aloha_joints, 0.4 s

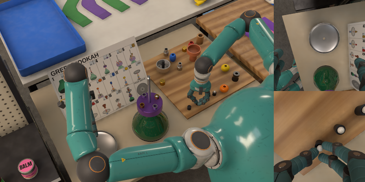R joints 110 59 -84 133 -97 79 55, 362 -97 40, 0 0 -100, -71 -70 0, 1, tips 0 -10 145, 12 13 146, -12 5 145. L joints 131 103 -81 103 -70 103 10, 453 404 273, 1 0 -100, 93 -36 1, 126, tips 0 75 145, 12 -74 147, -12 -74 147. Torso joints 348. Base. Camera -228 661 1231, 53 -37 -76, -63 -78 -5
[2.293, 1.800, -1.419, 1.799, -1.229, 1.801, 0.171, 1.00, 0.000, 0.075, 0.145, 0.012, -0.074, 0.147, -0.012, -0.074, 0.147, 1.923, 1.024, -1.470, 2.313, -1.691, 1.386, 0.955, 0.01, 0.000, -0.010, 0.145, 0.012, 0.013, 0.146, -0.012, 0.005, 0.145, 0.348, 0.000, 0.000, 0.000]

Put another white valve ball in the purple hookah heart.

[2.293, 1.800, -1.419, 1.799, -1.229, 1.802, 0.171, 1.00, 0.000, 0.075, 0.145, 0.012, -0.074, 0.147, -0.012, -0.074, 0.147, 1.933, 1.030, -1.459, 2.318, -1.674, 1.393, 0.954, 0.00, 0.000, -0.006, 0.143, 0.012, 0.007, 0.145, -0.012, 0.005, 0.145, 0.348, 0.000, 0.000, 0.000]
